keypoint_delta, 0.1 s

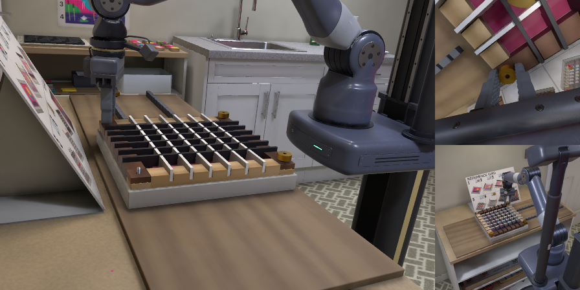R -200 249 823, 0 100 0, 7 0 -100, 25. Base. Camera 329, 3 34 94, 100 -9 0

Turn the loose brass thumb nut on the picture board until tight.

R500501501510500474489500526 B500500500
